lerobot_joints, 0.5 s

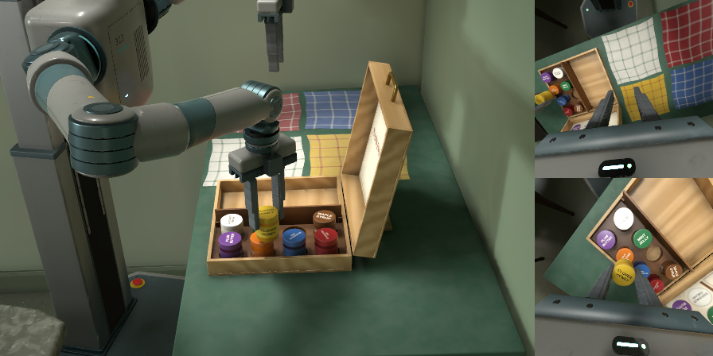R joints 103 55 -109 122 -88 79 -72, 506 -285 928, -1 0 -100, 67 74 0, 48. L joints 123 30 -100 122 117 -81 90, 449 89 1108, 0 0 -100, -5 100 0, 47. Torso joints 686. Base. Camera 829 -1424 1751, -23 82 -52, 97 23 -5
{"right_j1.pos": 103.2, "right_j2.pos": 54.7, "right_j3.pos": -109.4, "right_j4.pos": 122.0, "right_j5.pos": -88.0, "right_j6.pos": 78.9, "right_j7.pos": -72.4, "right_grip.pos": 37, "left_j1.pos": 122.7, "left_j2.pos": 29.8, "left_j3.pos": -100.4, "left_j4.pos": 122.1, "left_j5.pos": 117.2, "left_j6.pos": -80.8, "left_j7.pos": 90.2, "left_grip.pos": 37, "t1.pos": 686.2, "forward.pos": 0.0, "left.pos": 0.0, "turn_left.pos": 0.0}

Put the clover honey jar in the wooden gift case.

{"right_j1.pos": 100.3, "right_j2.pos": 41.0, "right_j3.pos": -108.4, "right_j4.pos": 116.2, "right_j5.pos": -88.2, "right_j6.pos": 76.0, "right_j7.pos": -64.5, "right_grip.pos": 32, "left_j1.pos": 122.5, "left_j2.pos": 29.8, "left_j3.pos": -100.5, "left_j4.pos": 122.4, "left_j5.pos": 117.0, "left_j6.pos": -80.6, "left_j7.pos": 90.4, "left_grip.pos": 37, "t1.pos": 688.2, "forward.pos": 0.0, "left.pos": 0.1, "turn_left.pos": 0.0}
